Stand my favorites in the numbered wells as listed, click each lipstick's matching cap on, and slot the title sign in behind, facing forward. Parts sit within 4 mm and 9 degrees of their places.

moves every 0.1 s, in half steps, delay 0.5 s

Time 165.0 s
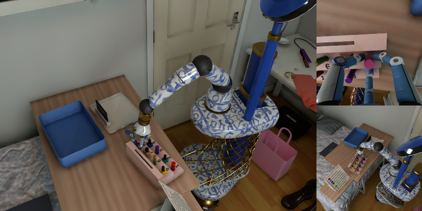C544 R478809498484598489489509599021t500481646i517509646m485508644e552701526

R458440553498524517500i506504500m494504502
R447468568499530523500t500495501m494504503
R441490573499534525500m496503502
R437502578499536525500t500498501i502501501m497502501
R435506579499536523500
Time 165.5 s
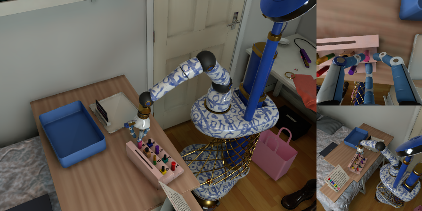C544 R476796500481598489492509599022t500480646i517509646m484509644e556697529

R434508581498538519500
R434506581498538514500
R431506581499538507500
R431506583499538503500
R430506582496536497500
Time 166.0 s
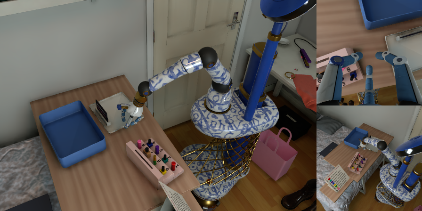C544 R460790519459591496519513597036t500473647i523513646m477513647e557694532

R430504582496536493500
R431504583495538491500
R431506581494536489500
R441520569495530491500
R453534553496524493500
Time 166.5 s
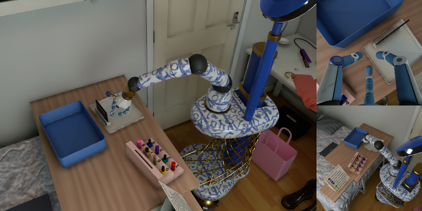C544 R442792542454588511551517585038t500473647i524513647m477514647e547702530

R473534530498514496500
R490530512
R501516502
R500504500
hold
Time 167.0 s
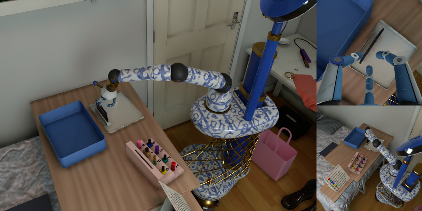C544 R424796562468593519576513563038t500473647i524513647m477514647e526720537

hold
hold
R498510501
R493522504t500501500i499500500
R488534506t500504499i494497498m505497498
R487540509t500502500i497499500m502499500
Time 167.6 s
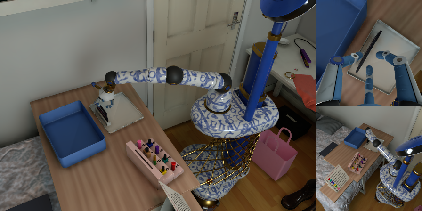C544 R422801565469593520579513560038t500473647i524513647m477514647e521727540

R488534508t500502499i497499499m502498499
R491526505t500506498i493496498m506496498
R496514505t500501500i499499500m501500500
Rt500504499i495497498m505497498
Rt500498502i503502502m498501502
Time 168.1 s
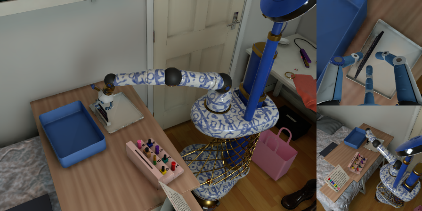C544 R420806566469593520579513560033t500475646i521512646m479512646e519730541

Rt500500501i500500501m499500501
Rt500503501i499499502m501500502
Rt500505500i497498500m503498500
Rt500505500i496498500m504498500
Rt500505500i495497500m504498500
Rt500505500m504498500
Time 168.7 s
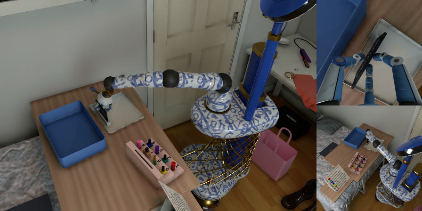C544 R419811567469593520579513560025t500479646i517510646m482510645e517734543

Rt500505500i495497500m504498500
Rt500505500i495497500m504498500
Rt500500499i495497500m504498500
Rt500499499i494496499m504497500
Ri494496499m504497500
